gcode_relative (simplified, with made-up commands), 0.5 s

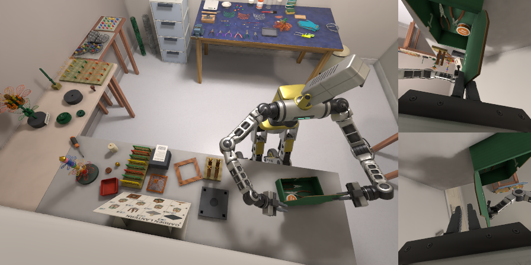R 563 -203 175, 25 87 -42, -96 28 0, 14. L 537 52 202, -3 -91 -42, 100 -3 0, 6. Base. Camera 685 -630 1232, -50 2 -86, 8 100 -2

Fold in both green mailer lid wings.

T1 G91 G1 X-21.4 Y2.3 Z0.0 A0.0 B0.0 C2.5 S28.2
T2 G91 G1 X0.0 Y0.0 Z0.0 A0.0 B0.0 C0.0 S0.0
